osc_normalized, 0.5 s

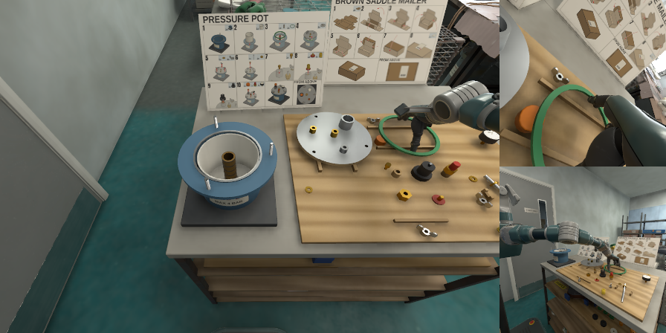R 645 -495 36, -4 -19 -98, 99 -14 -1, 96, tips 16 -5 124, 24 126 114, 4 129 119, -10 40 66, -22 39 60. Base. Head 0 52. Camera 129 -5 541, 62 0 -79, 0 -100 0

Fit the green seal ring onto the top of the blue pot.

[-0.005, -0.015, -0.028, -0.026, 0.043, 0.000, -1.00, 0.000, 0.000, 0.000, 0.000, 0.000, 0.000, 0.000, 0.000, 0.000, 0.000, 0.000, 0.000, 0.000, 0.000, 0.000, 0.000, 0.000, 0.000, 0.000, 0.000]
